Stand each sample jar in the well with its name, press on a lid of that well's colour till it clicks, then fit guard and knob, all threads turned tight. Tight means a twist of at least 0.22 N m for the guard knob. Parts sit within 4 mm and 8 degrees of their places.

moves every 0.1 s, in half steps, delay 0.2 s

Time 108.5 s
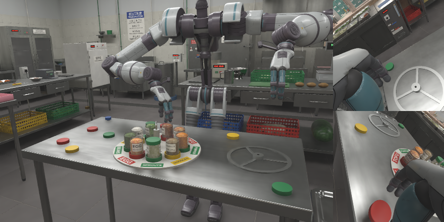C516 R496598588500600500540500409082t521507653i530609654m505609654e405537695 L608552501500600500537500593075t521490653i530394655m506394655e712480593

R502528494t500505500i500494500m500495500
R503534497t500505500i500495500m500495500
R500534500t500504500i500495500m500495500
R500530500t500504500i500495500m500495500
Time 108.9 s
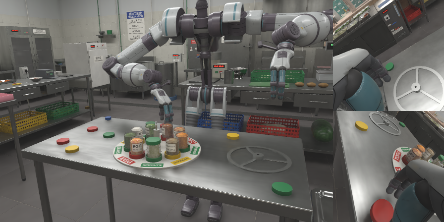C516 R496604587500600500540500409068t521514653i530601654m505603654e407539695 L608552501500600500537500593075t521490653i530394655m506394655e712480593

R500520500t500504500i500495500m500495500
R500514500t500504500i500495500m500495500
R500508500t500504500i500495500m500495500
Rt500504500m500495500
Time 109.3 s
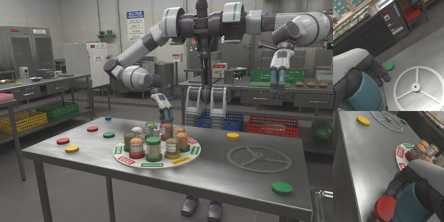C516 R496608587500600500540500409059t522517653i530596654m506596654e408541695 L608552501500600500537500593075t521490653i530394655m506394655e712480593

Rt500505500i500495500m500495500
Rm500495500
Rt500505500i500495500m500495500
Rt500501500i500495500m500501500
Ri500495500
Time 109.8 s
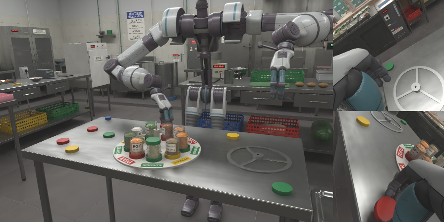C516 R497608587500600500540500409054t521518653i530592655m505591655e408541695 L608552501500600500537500593075t521490653i530394655m506394655e712480593

Ri500495500
Rt501514499i500492499m500495499
Rt502528495i500484496m501490497
Rt503538491i500477494m501487497
hold
R500506500t503537491i499477494m500487497
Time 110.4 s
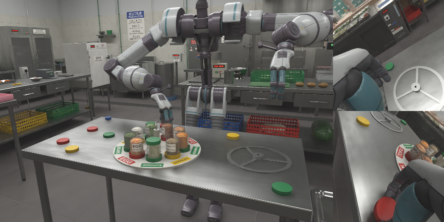C516 R496608587500600500540500409049t521520653i530590654m506589654e408541695 L608552501500600500537500593075t521490653i530394655m506394655e712480593

R500504500
R500498500
R502484496500496500500
R504468486500492500500
R508452466500482500500
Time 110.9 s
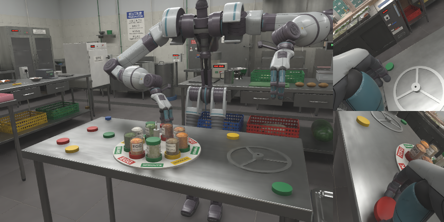C516 R497607587500600500541500409049t521521653i530590654m505589654e408541695 L608552501500600500537500593075t521490653i530394655m506394655e712480593

R513446449500472500500
R517446435500466500500
R520448428501462498500
R519450425503460499500
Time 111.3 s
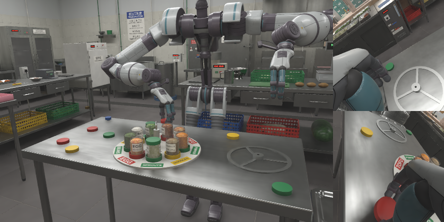C516 R499596578500600500557500418049t521521653i530590654m505589654e406538682 L608552501500600500537500593075t521490653i530394655m506394655e712480593

R518450427503460499500
R520452428500460500500
R520458428500460500500
R520468428501460498500
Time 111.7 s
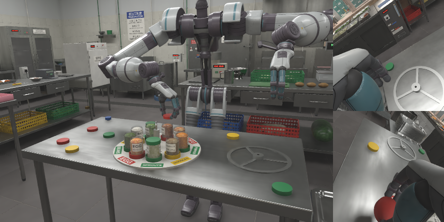C516 R503586562500600500578501438049t521521653i530590654m505589654e408534662 L608552501500600500537500593075t521490653i530394655m506394655e712480593

R518478427501460498500
R520490428500460500500
R520494428500462500500
R520498428500462500500
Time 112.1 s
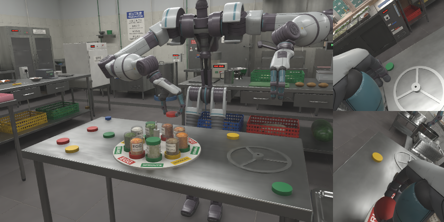C516 R507581547500600500593500464049t521521653i530590654m505589654e414533642 L608552501500600500537500593075t521490653i530394655m506394655e712480593

R518498427500462500500
R518502432500462500500e554486414
R518506438499464502500
R512514451499474502500
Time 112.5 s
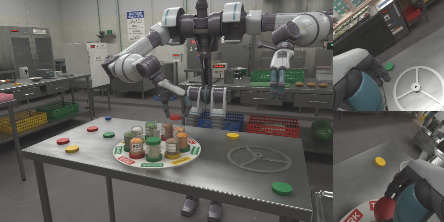C516 R511581532501600501600499491049t521521653i530590654m505589654e425531624 L608552501500600500537500593075t521490653i530394655m506394655e712480593

R510522467499482502500
R504516485
hold
R497500501498500499500
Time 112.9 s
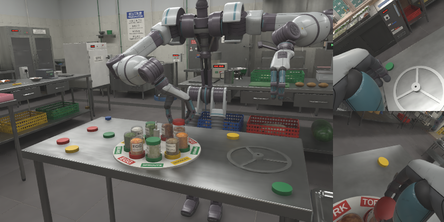C516 R514584524500600501600500506049t521521653i530590654m505589654e433531615 L608552501500600500537500593075t521490653i530394655m506394655e712480593

hold
R500500500500500500500
R501500498
R502504496
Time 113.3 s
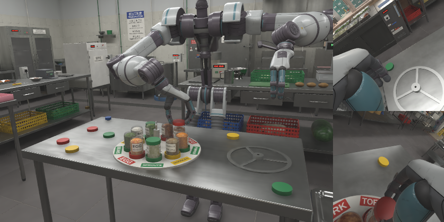C516 R513584524500600500600500506049t521521653i530590654m505589654e433531615 L608552501500600500537500593075t521490653i530394655m506394655e712480593

R502508496
R502514496
R501516498
R500518500
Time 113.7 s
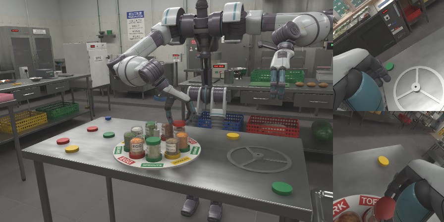C516 R514585523500600500600500506049t521521653i530590654m505589654e434531614 L608552501500600500537500593075t521490653i530394655m506394655e712480593

R500516500
R500514500
R500510500
hold
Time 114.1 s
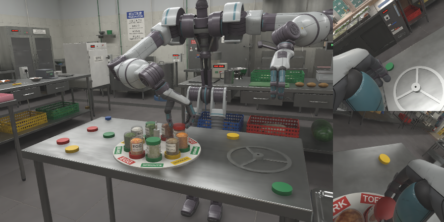C516 R514589524500600500600500506049t521521653i530590654m505589654e435533615 L608552501500600500537500593075t521490653i530394655m506394655e712480593

hold
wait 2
R500512500
R500520500
R500524500
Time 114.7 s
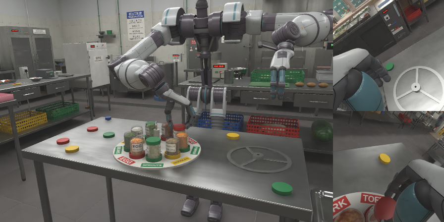C516 R514589523500600500600500506049t521521653i530590654m505589654e435533615 L608552501500600500537500593075t521490653i530394655m506394655e712480593

R500530500
R500532500
R498532499
hold
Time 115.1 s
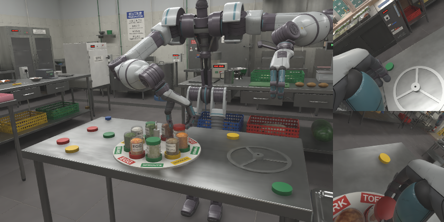C516 R514590524500600499600500506049t521520653i530589654m505588654e435533615 L608552502500600500537500593075t521490653i530394655m506394655e712480593

R498528499
R498518499
R498508499
R498498499
R500490500
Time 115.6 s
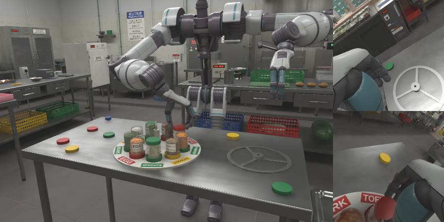C516 R514590524500600500600500506049t521520653i530589654m505588654e435534615 L608552502500600500537500593075t521490653i530394655m506394655e712480593

R501488498e495488496
R500488500
R500492500
hold
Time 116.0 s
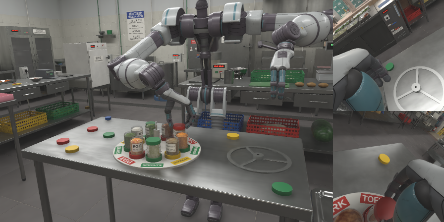C516 R514588523500600500600500506049t521520653i530590654m505589654e434532614 L608552501500600500537500593075t521490653i530394655m506394655e712480593

R500500500
hold
hold
hold
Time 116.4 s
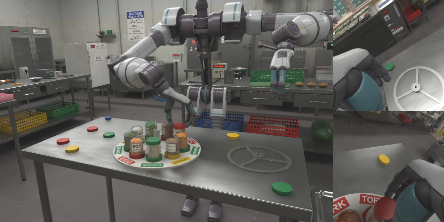C516 R514587523500600500600500506049t521520653i530590654m505589654e434532614 L608552501500600500537500593075t521490653i530394655m506394655e712480593

R500508500t501519497i500489498m501494498
R500516500t499500500i500499500m500499500
R499516502t500499500i500501500m500501500
hold
Rt500501500i500501500m500501500
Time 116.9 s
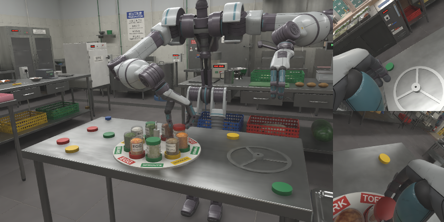C516 R514589523500600500600500506052t521518653i530591655m505590654e434533615 L608552501500600500537500593075t521490653i530394655m506394655e712480593

R500502500t500499500i500501500m500501500
R500496500t500496500i500505500m500505500
R500490500t500494500i500509500m500512500
R497478501500502500500t500492500i500511500m500513500
R492468503500504500500t500492500i500511500m501512500
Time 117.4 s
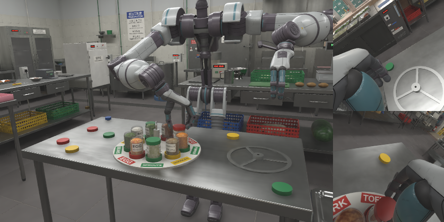C516 R513589523500600500600500506058t521516653i530595655m505594655e434532615 L608552501500600500537500593075t521490653i530394655m506394655e712480593

R479462508500510500500t500493500i500509500m501508500
R464466513500518500500t500497500
R448476519500528500500
R435488524501534498500e445492563
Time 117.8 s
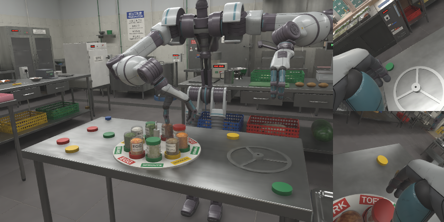C516 R511582524500600500600500501081t521507653i530608655m506608655e429530618 L608552501500600500537500593075t521490653i530394655m506394655e712480593

R427498528501536498500
R428500526500536500500
R430502527500538500500
R430502527500538500500
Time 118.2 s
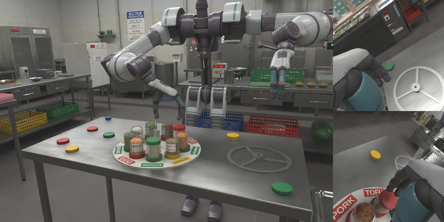C516 R497579529500600500597500477082t521507653i530609655m506609655e418529632 L608552501500600500537500593075t521490653i530394655m506394655e712480593

R428502526500536500500
R428504526500536500500e459486571
R428502526500538500500e461482570
R429504528500538500500e466484570
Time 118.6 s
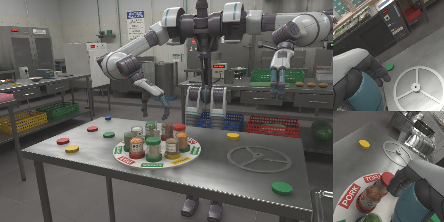C516 R482580535500600500587500451082t521507653i530609655m506609655e409527647 L608552501500600500537500593075t521490653i530394655m506394655e712480593

R430504527500536500500e470484570
R430504527500536500500
R430504527500536500500
R428506526500536500500
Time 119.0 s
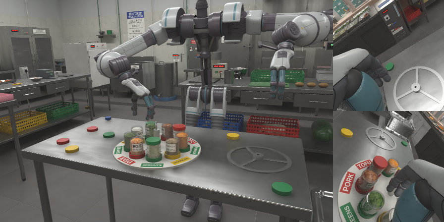C516 R467580540500600500571500429082t521507653i530609655m506609655e402523662 L608552501500600500537500593075t521490653i530394655m506394655e712480593

R430508527500536500500
R428510526499538502500
R428518526499538502500
R430528527500536500500
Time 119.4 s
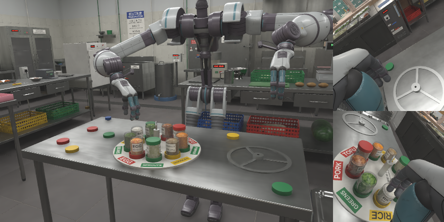C516 R452582546501600501549500413082t521507653i530609655m506609655e398520675 L608552501500600500537500593075t521490653i530394655m506394655e712480593

R429536528500536500500
R430540527499538502500
R433544524499536502500e497494538
R440546522500530500500
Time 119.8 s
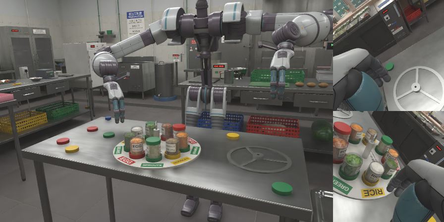C516 R437588551501600500523500403082t521507653i530609655m506609655e397519686 L608552501500600500537500593075t521490653i530394655m506394655e712480593

R456542516500522500500
R474536511499514502500
R489522504
hold
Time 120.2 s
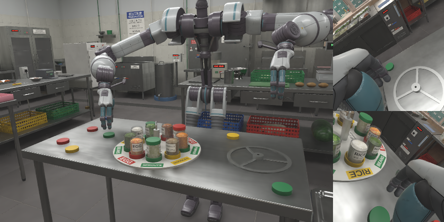C516 R426597555501600500503500400082t521507653i530609655m506609655e397519690 L608552501500600500537500593075t521490653i530394655m506394655e712480593

hold
hold
R502510501t500504500i500496500m500497500
R502520501t500505500i500495500m500495500
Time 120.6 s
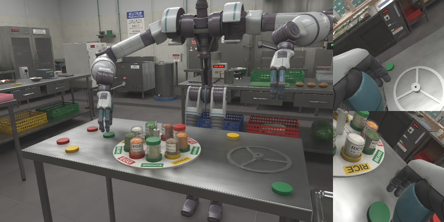C516 R425598556500600500502500400082t521507653i530609655m506609655e397520691 L608552501500600500537500593075t521490653i530394655m506394655e712480593

R504532500i500495500
R504534500t500504500i500495500m500495500
R503534499t500504500i500495500m500495500
R498528499t500504500i500495500m500495500
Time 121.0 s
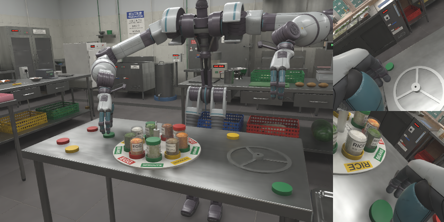C516 R426603556500600500502500400073t521511653i530604655m506604655e398523690 L608552501500600500537500593075t521490653i530394655m506394655e712480593

R499522502t500504500i500495500m500495500
R500514500t500504500i500495500m500495500
R500506500t500504500i500495500m500495500
Ri500495500m500495500
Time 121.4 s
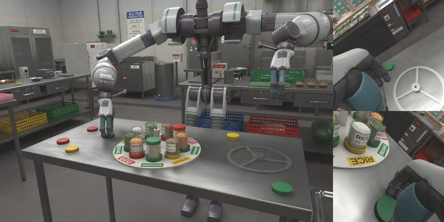C516 R426608556500600500502500400063t521515653i530598655m506598655e399524690 L608552501500600500537500593075t521490653i530394655m506394655e712480593

Rt500505500i500495500m500495500
Rt500505500i500495500m500495500
Rt500505500i500495500m500495500
Rt500505500i500495500m500495500
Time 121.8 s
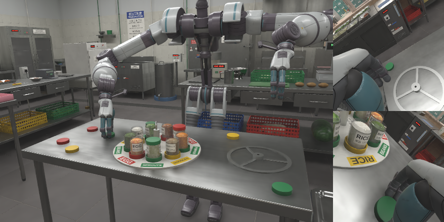C516 R426608556500600500502500400056t521517653i530593655m506592655e399524690 L608552501500600500537500593075t521490653i530394655m506394655e712480593

Rt500501500i500495500m499500500
Rt500503500i500499500m500499500
Rt501516498i499492498m500495498
Rt502529495i499484496m500490497
Rt503538491i499478494m500488496
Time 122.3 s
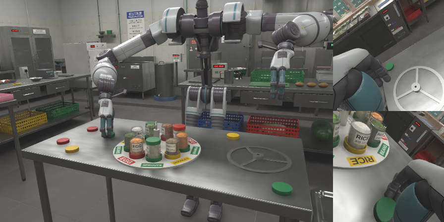C516 R426608556500600500502500400052t521517653i530590655m506589655e399524690 L608552501500600500537500593075t521490653i530394655m506394655e712480593

R500504500
R501498498t503538491i500477494m501487496
R502486494500504500500t503537491m501486496
R507470490500506500500
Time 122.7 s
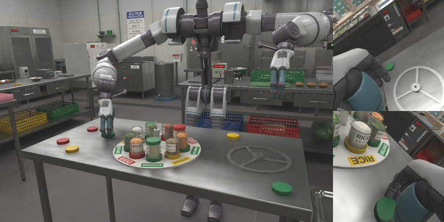C516 R426608556500600500502500400049t521520653i530589654m505589654e399524690 L608552501500600500537500593075t521490653i530394655m506394655e712480593

R517456477500514500500
R526450463500522500500
R534450451500530500500
R537452444502534501500e517530440
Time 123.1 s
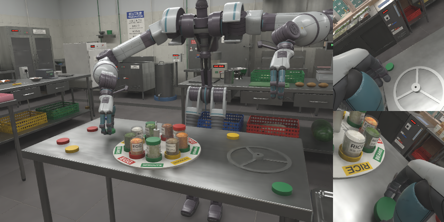C516 R429600551501600500492500400049t521520653i530589654m505588654e400526686 L608552501500600500537500593075t521490653i530394655m506394655e712480593

R541454439502536501500e522532429
R541454439499536502500
R541454439499536502500
R540458441501536503500
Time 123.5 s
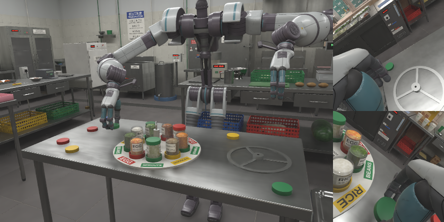C516 R437590539501600500467500406049t521520653i530589654m505588654e404532673 L608552501500600500537500593075t521490653i530394655m506394655e712480593

R540462441501536503500
R542472442500536500500
R543482440500536500500
R541490439501538503500e555520406
